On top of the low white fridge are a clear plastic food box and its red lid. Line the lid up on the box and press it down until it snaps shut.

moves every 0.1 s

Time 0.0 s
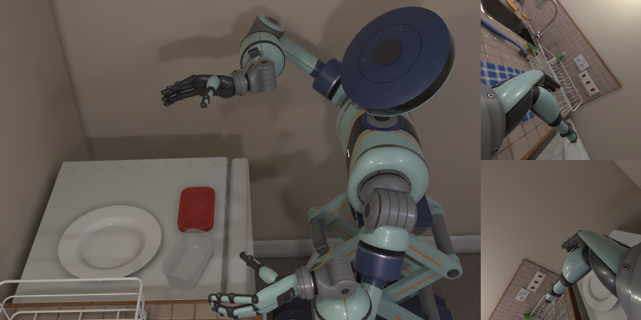C539 R453710567444498417417509555096t515488623i521606624m504606625r487607622e507724671 L479749463415505553552489585096t515512623i521394624m504394625r487393622e548825464

R502499500 L502500500
R502499500t500499499i500502499 L502499500
Rt500492497i500509496m500505498r500503499
Rt498485492i500517491m500513492r500510495
Rt499480487i500521485m500518487r500513491
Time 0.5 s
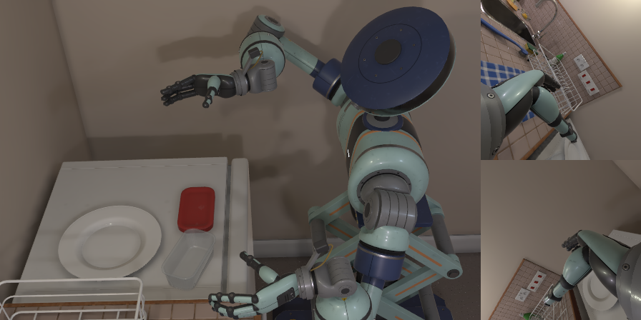C539 R453710567445498417417509555096t515480620i521612622m504612622r487611620e507724671 L479749463415505553552489585096t515512623i521394624m504394625r487393622e548825464

Rt500484487i500514488m500517486r500519485
Rt500491492i500510490m500512491
Rt501496495m500506495r500509493
Ri500503497r500504497
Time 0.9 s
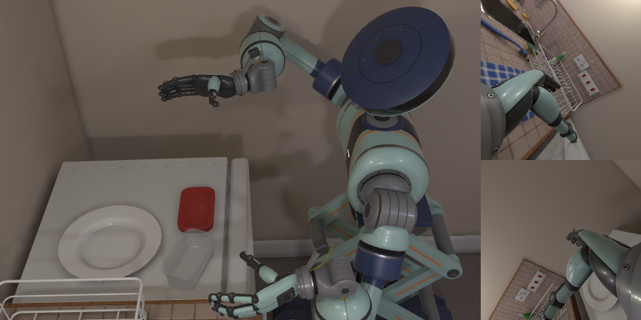C539 R453710567445498417417509555096t514464608i521629608m504630609r487629606e507724671 L479748463415505553552489585096t515512623i521394624m504394625r487393622e548825464

hold
R501506501502499500500
R500518503504497500500
R498531505508495500500
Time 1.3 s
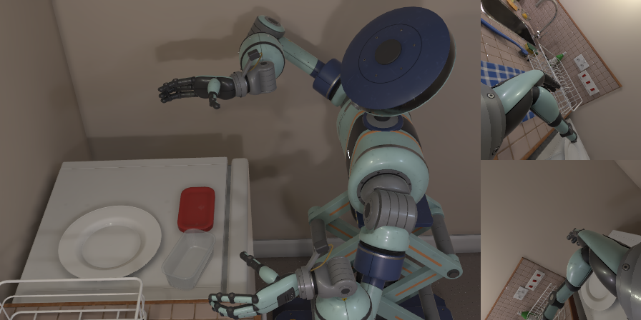C539 R452713567446501416416508554096t515464606i521629607m504630608r487631604e507725673 L479748463415505553552489585096t515512623i521394624m504394625r487393622e548825464

R497541507511492499500
R497545508513491499500e506522521
R498545508515490499500
R498543507516489499500
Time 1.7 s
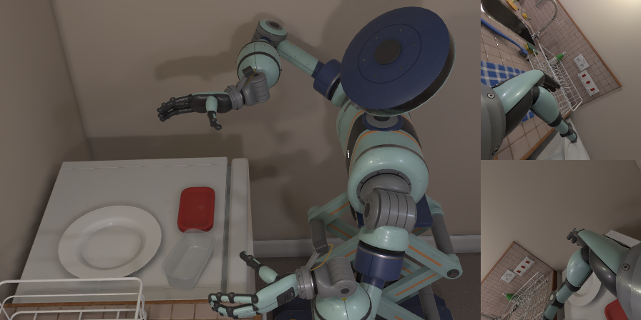C539 R451732570457517411410500544096t515464606i521630607m504630608r487631604e510733681 L479749463415505553552489585096t515512623i521394624m504394625r487393622e548825464

R498542507516489499500
R497542506515490499500
R497541506515490499500e504508508
R497540505515490499500e502503503
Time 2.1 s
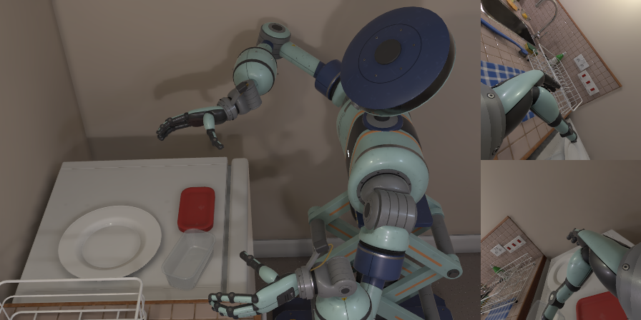C539 R450751573471537412404494529096t515464606i521630607m504630608r487631604e513738686 L479748463415505553552489585096t515512623i521394624m504394625r487393622e548825464

R498540505516490499500
R498542505515490499500
R497545505515489498500
R497548505515490498500
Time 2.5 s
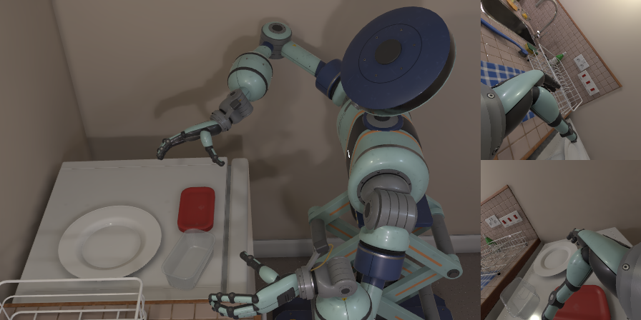C539 R449770575485556419401491512096t515464606i521630607m504630608r487631604e514739688 L479748463415505553552489585096t515512623i521394624m504394625r487393622e548825464

R498547504514491499500e491500491
R500542503510494500500e490505491
R500533503505497500500
R501522502
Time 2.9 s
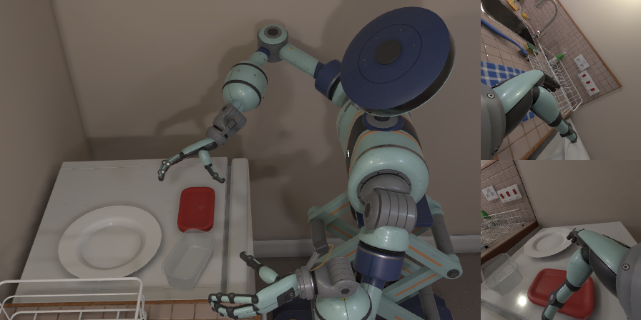C539 R448786577493567426400491502096t515464606i521630607m504630608r487631604e512741686 L479749463415505553552489585096t515512623i521394624m504394625r487393622e548825464

R501509501501500500500
hold
hold
hold
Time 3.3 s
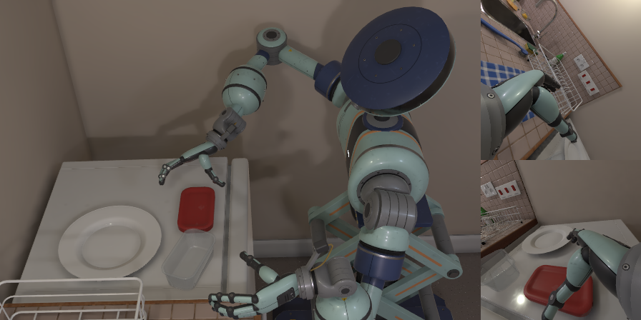C539 R448790578493568427400491501096t515464606i521630607m504630608r487631604e512742686 L479748463415505553552489585096t515512623i521394624m504394625r487393622e548825464

hold
R502499500
hold
R502499499
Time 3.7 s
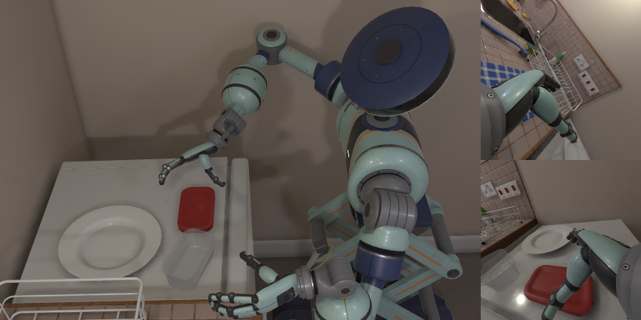C539 R448790578493568427400491501096t515464606i521630607m504630608r487631604e512742686 L479748463415505553552489585096t515512623i521394624m504394625r487393622e548825464

R502499499
hold
hold
R503502498
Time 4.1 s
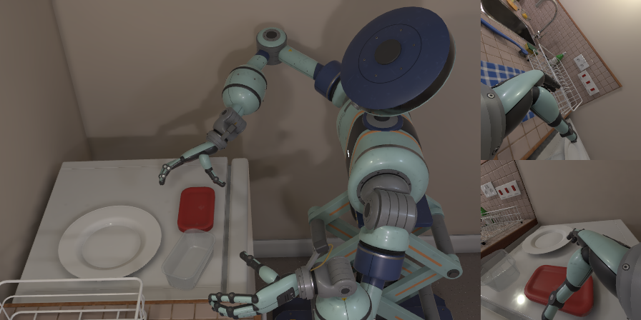C539 R448790577493568427400491501096t515464606i521630607m504630608r487631604e512742686 L479749463415505553552489585096t515512623i521394624m504394625r487393622e548825464

R504507495
R506513491
R506519490
R505522491
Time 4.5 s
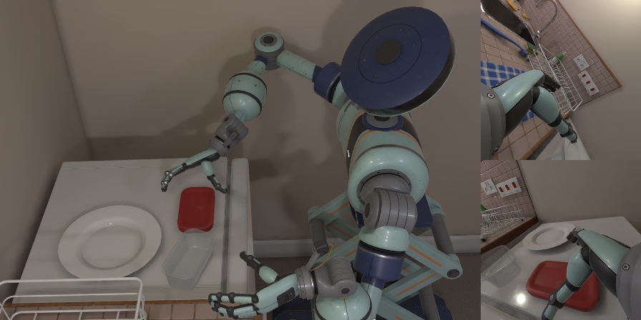C539 R450795574493568427400491501096t515464606i521630607m504630608r487631604e509747684 L479749463415505553552489585096t515512623i521394624m504394625r487393622e548825464

R504522493
R504519496
R503514498
R502508499
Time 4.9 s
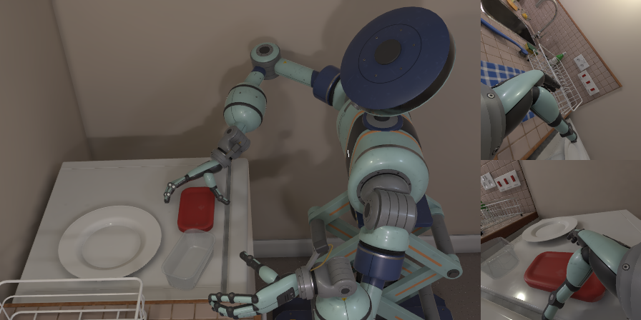C539 R451803572493568427400491501096t515464606i521630607m504630608r487631604e507754683 L479749463415505553552489585096t515512623i521394624m504394625r487393622e548825464

R501503500
hold
hold
Rt500500501m500499502r499499502
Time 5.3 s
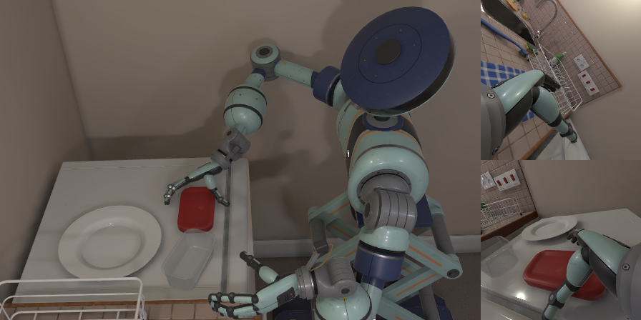C539 R451804572493568427400491501096t515464606i521630607m504630608r487631604e507755683 L479748463415505553552489585096t515512623i521394624m504394625r487393622e548825464

Rt506508509m500495507r497497505
Rt505517514m500491507r497498504
Rt499521513m500488506r498501501
Rt494521509m500486506r499504499
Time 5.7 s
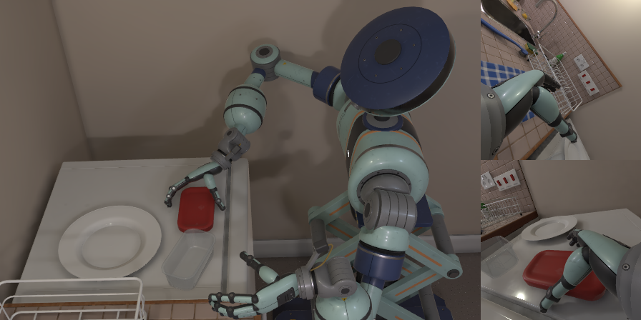C539 R451804572493568427400491501096t519479619i521630607m504621615r484630608e507755683 L479748463415505553552489585096t515512623i521394624m504394625r487393622e548825464

Rt495518505m500488505r499504498
Rt496511503m500488505r499504498
Rt501504501m500488504r500505497
Rm500488503
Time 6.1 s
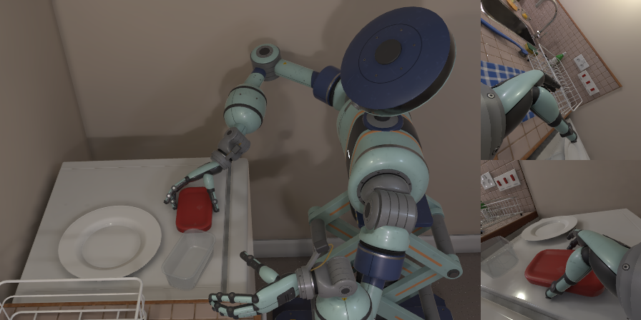C539 R451804572493568427400491501096t516493624i521630607m504608621r483635606e507755683 L479748463415505553552489585096t515512623i521394624m504394625r487393622e548825464

Rt503501500m500487503r500504497
Rt504501500m500486502r500503498
Rt504502500m499485501
Rt503503501m499484500
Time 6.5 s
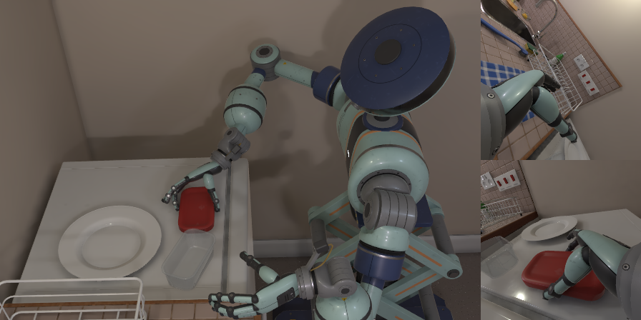C539 R451804572493568427400491501096t520490623i521630607m504599624r483640602e507755683 L479749463415505553552489585096t515512623i521394624m504394625r487393622e548825464

R502499500t503504501m499484500
R502489499m500484499
R502477498500500499500e497479494
R501462493500502499500e495469489 L502499499
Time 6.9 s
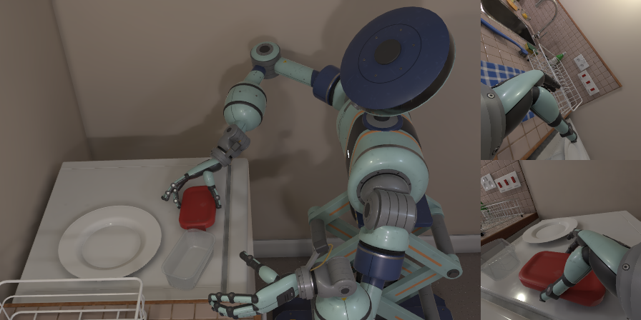C539 R451799572493568427400491501096t524485621i521630607m503593624r483641602e507751683 L479748463415505553552489585096t515512623i521394624m504394625r487393622e548825464

R501454486500504499500e492466482
R501458472501508498500e483470468
R500467459502510498500e475475452
R499480448502512497500e471480440
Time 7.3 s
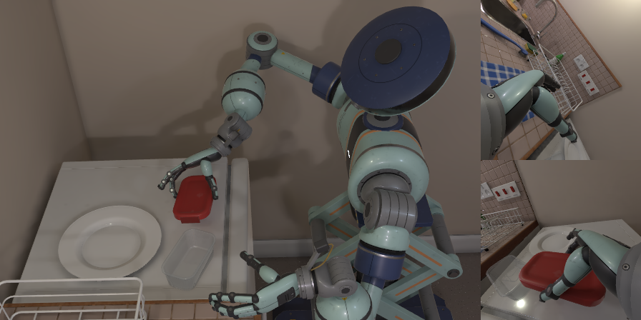C539 R450783562488569429401494511096t524485621i521630607m503593624r483641602e502738672 L479748463415505552552489585096t515512623i521394624m504394625r487393622e548825464

R499488444502513497500
R499494443502513497500
R499497443502513498500
R499500445501511498500
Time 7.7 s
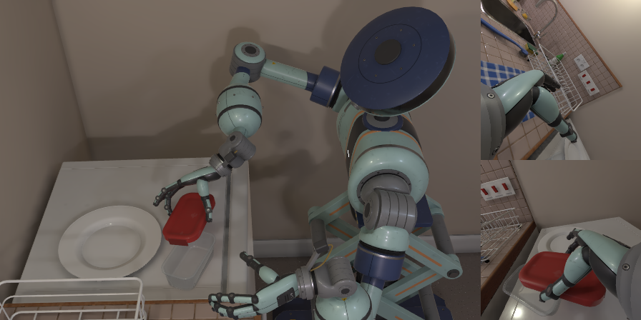C539 R448780539478572434404497529096t524485621i521630607m503593624r483641602e492732643 L479749463415505552552489585096t515512623i521394624m504394625r487393622e548825464

R499502449501509498500
R499503460501506499500
R500503471
R501502486
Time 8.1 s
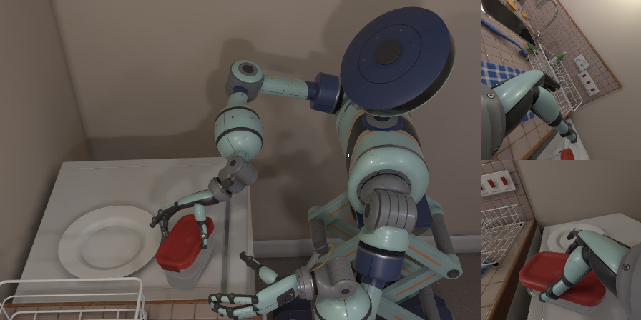C539 R447782521473573438407499538096t524485621i521630607m503593624r483641602e491733622 L479749463415505552552489585096t515512623i521394624m504394625r487393622e548825464

R501500496
hold
hold
R501505500502499500500
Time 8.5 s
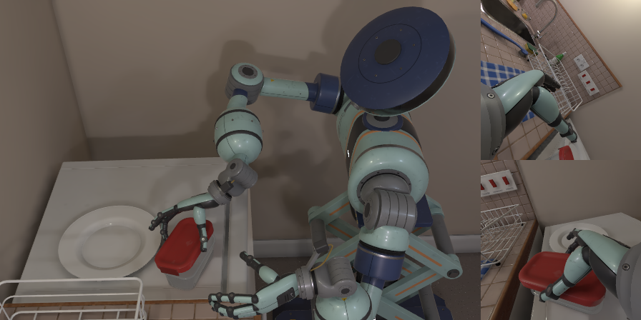C539 R446782520473573437407498538096t524485621i521630607m503593624r483641602e491734621 L479748463415505553552489585096t515512623i521394624m504394625r487393622e548825464

R500511501505498499500
R501513501504498499500
R501512501
R503507504
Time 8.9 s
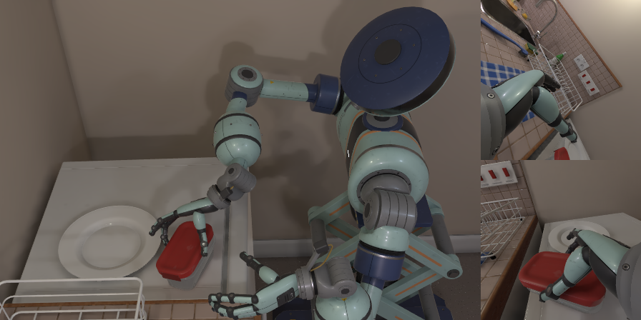C539 R446787520475576440407498536096t524485621i521630607m503593624r483641602e490735620 L479749463415505553552489585096t515512623i521394624m504394625r487393622e548825464

R505502507e499502505
R508499505
R510499500500500501500
R509501498500500502500
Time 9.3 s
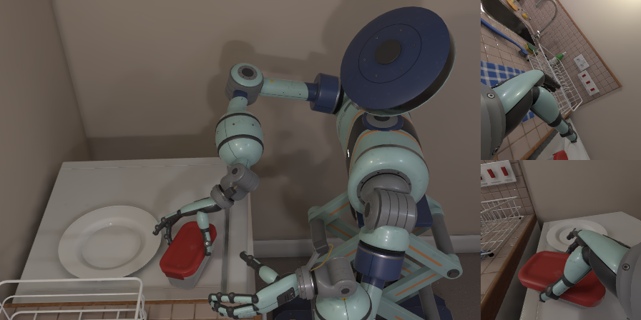C539 R449788522475576440407497536096t524485621i521630607m503593624r483641602e490734621 L479748463415505553552489585096t515512623i521394624m504394625r487393622e548825464

R507502499500500504500
R505504501500500506500
R505504501500500507500
R505505501500500508500
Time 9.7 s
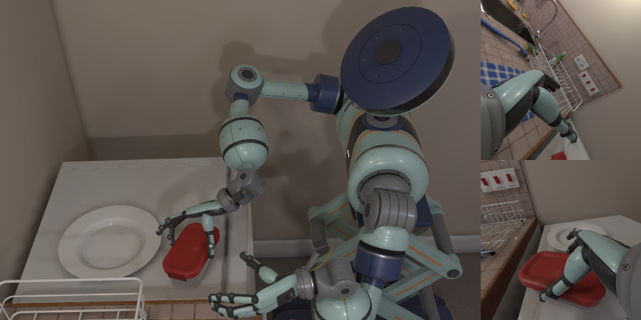C539 R450789522469574440407490536096t524485621i521630607m503593624r483641602e490735620 L479749463415505553552489585096t515512623i521394624m504394625r487393622e548825464

R504505500499500508500
R503503500499500505500
hold
hold
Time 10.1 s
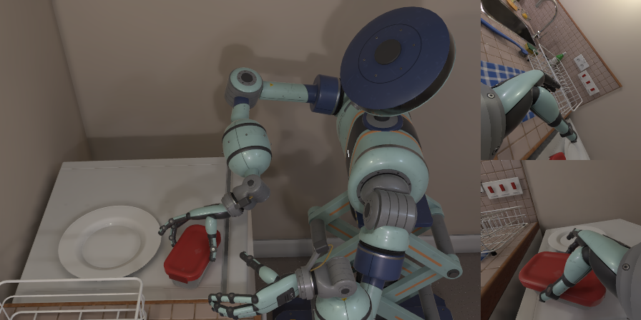C539 R451791522464571440408484536096t524485621i521630607m503593624r483641602e490737619 L479749463415505553552489585096t515512623i521394624m504394625r487393622e548825464

Rt503506502m501491499
R501498500t501502501m500497500
R501497500t499500500m500501500
R501496500t498499500r500501499
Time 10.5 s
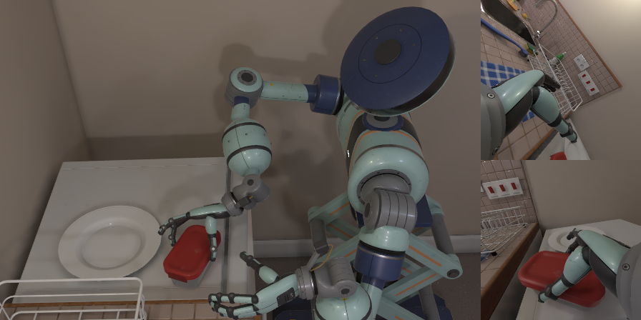C539 R451790522464571440408484536096t525484620i521630607m503594624r483641602e490736619 L479749463415505553552489585096t515512623i521394624m504394625r487393622e548825464

R502491500t497499500m500501500r500501498
R503484499t499499499m500501500r500502498
R509477495499500499500t498494497m500504500r501497502
R516474490497500497500t495492496m501507501r502492506
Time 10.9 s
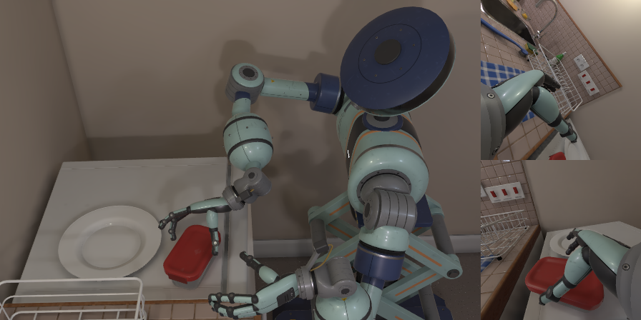C539 R453783521464571439408485536096t523480619i521630607m503597624r484640602e491733620 L479749463415505553552489585096t515512623i521394624m504394625r487393622e548825464

R526483482495500494500t494493496m501509501r503487509e497514492
R532496476493501491500t494496497m501509499r503486508e492537487
R530505477494501491500t496499499m501510497r502488506e494537483
R523506482495501494500i500499501m500510495r501492504
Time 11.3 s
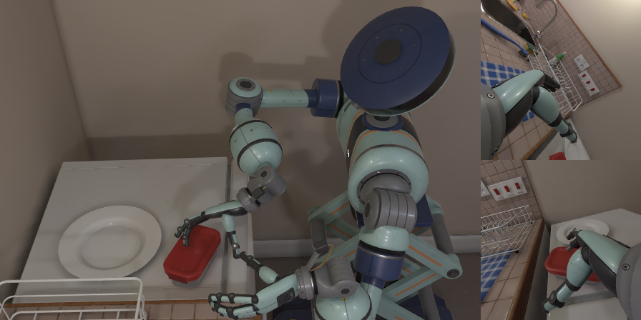C539 R464782511471569433407498538096t516475615i521630607m504610623r487623612e490741614 L479749463415505553552489585096t515512623i521394624m504394625r487393622e548825465

R514503490i500498502m500511494r500496502
Ri500498502r500498501
Ri500498502
Ri500498502r500499500
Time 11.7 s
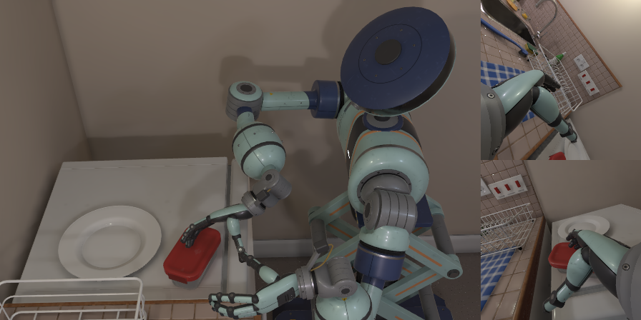C539 R466782510472568432408500538096t515475615i521627609m504619618r487620614e490742611 L479748463415505553552489585096t515512623i521394624m504394625r487393622e548825464

Ri500497503
Ri500497503
R502503499i500497503
R503509497i500497502
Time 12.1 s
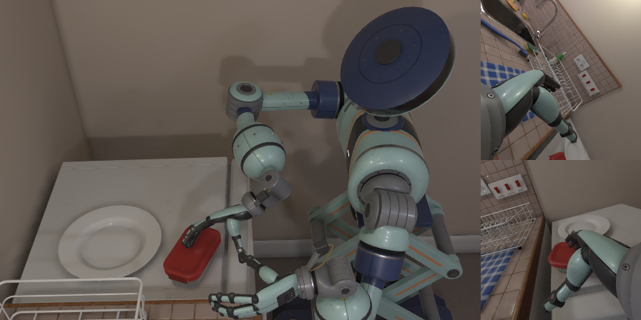C539 R466783510472568432407500538096t515475616i521624613m504619618r487619614e490743611 L479748463415505553552489585096t515512623i521394624m504394625r487393622e548825464

R504514497500501500500i500497502e498517497
R504515499i500497502e497525499
R505515500i500497502e496528503
R505516501i500497502
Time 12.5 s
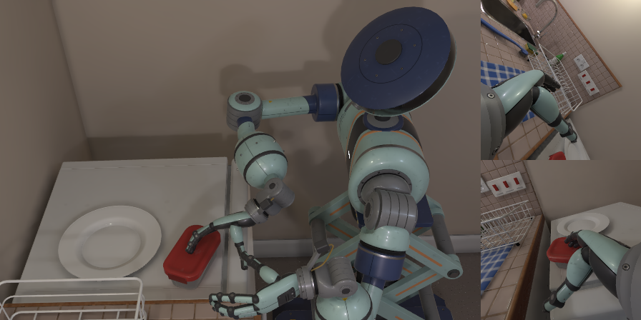C539 R468788509471568433408499539096t515476616i521620615m505619618r493622612e489749610 L479748463415505553552489585096t515512623i521394624m504394625r487393622e548825464

R505516500r494497502
R504515500r492496504
R503513500r489494505
R501511501m497498501r487491506
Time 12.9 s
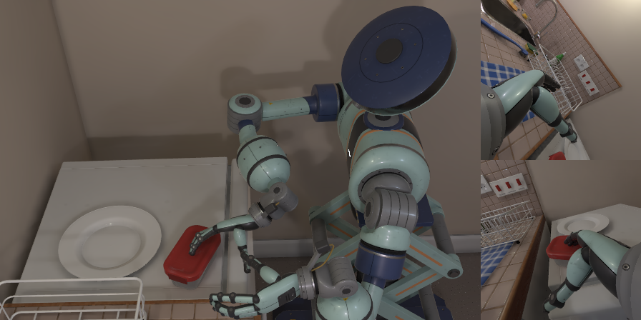C539 R469790509469568433408495538096t515475616i521618616m508621617r497626610e489751609 L479748463415505553552489585096t515512623i521394624m504394625r487393622e548825465

Rr486489507
R500510501r485487507
Rr484486508
R499508499t500495497i500505497m497503497r487490505
R498505498t500492494i500508494m497507494r485495502
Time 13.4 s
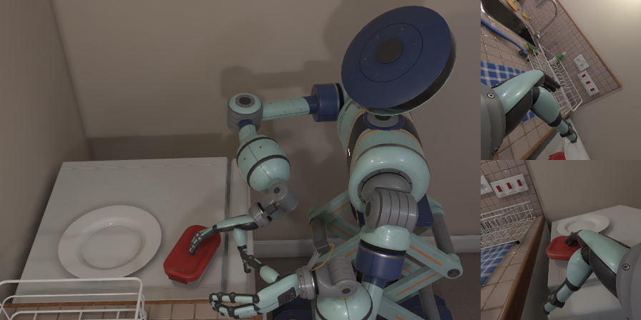C539 R469790509468568434408494538096t515472614i521621615m508621616r496625610e489751609 L479748463415505553552489585096t515512623i521394624m504394625r487393622e548825465

R496501496i500508494m497508494r484495501
R495497495t500496496m497505496r484497500
R494495495i500502498r484497500
R495495496r485498500
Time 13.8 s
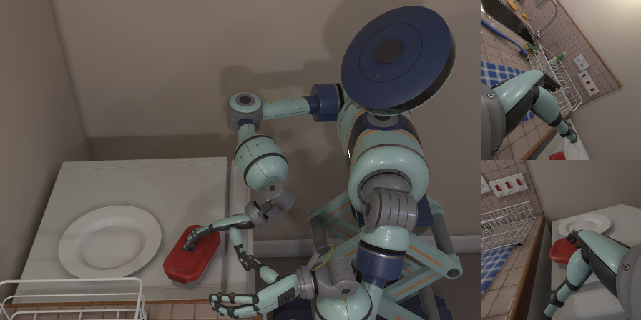C539 R467787507470568434408497539096t515466609i521627610m505627611r484623608e490749608 L479748463415505553552489585096t515512623i521394624m504394625r487393622e548825465

R496494497r488499500
R499492499r489501500
R501487502r493502499
R503479504r497502499
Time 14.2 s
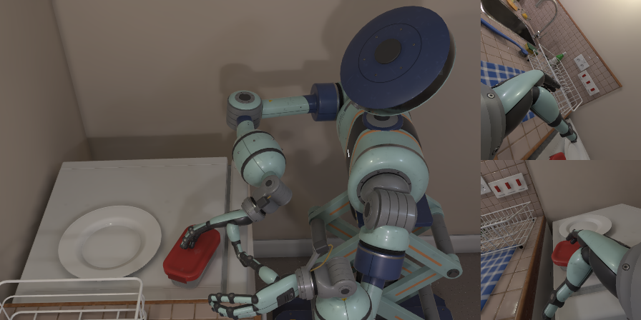C539 R466783507471568433408499539096t515466609i521627609m505628611r473624608e490748608 L479749463415505553552489585096t515512623i521394624m504394625r487393622e548825465

R507468509500500499500r506504499
R512461516502500499500r510504499e502472515
R518459522503500498500r510502499e505461520
R522462527505500498500r508501500e509454524
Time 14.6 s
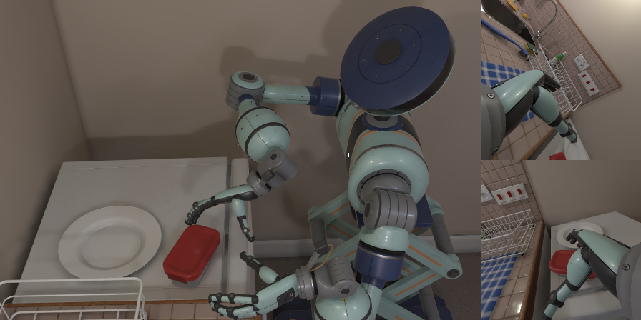C539 R470770513472570434408500539096t515466609i521627609m504628611r483628607e491735613 L479749463415505553552489585096t515512623i521394624m504394625r487393622e548825464

R522470526505499498500e509463523
R518480522504500498500
R512489514r501500500
R506495506
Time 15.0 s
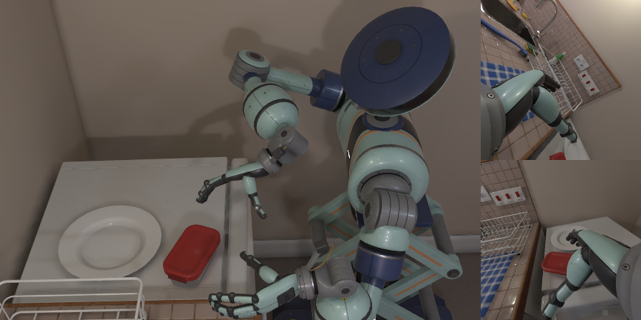C539 R477761522474574438408500539096t515466609i521627609m504628611r487628607e495723620 L479748463415505553552489585096t515512623i521394624m504394625r487393622e548825464

hold
hold
hold
hold
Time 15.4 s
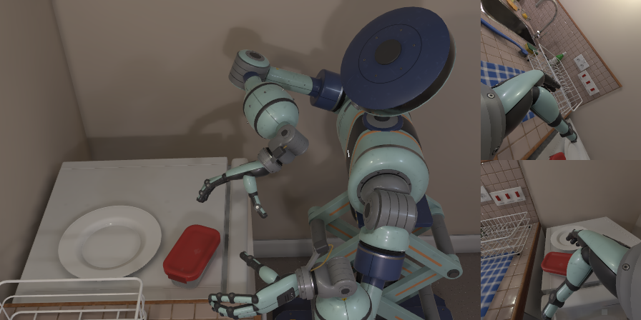C539 R477760522474574438408500539096t515466609i521627609m504628611r488628607e495723620 L479748463415505553552489585096t515512623i521394624m504394625r487393622e548825464

hold
hold
hold
hold
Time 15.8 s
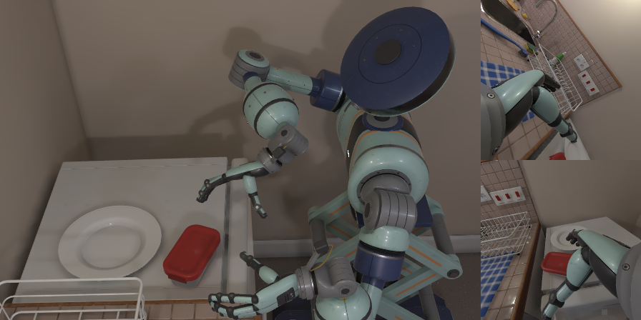C539 R477761522474574438408500539096t515466609i521627609m504628611r488628607e495723620 L479749463415505553552489585096t515512623i521394624m504394625r487393622e548825464

done
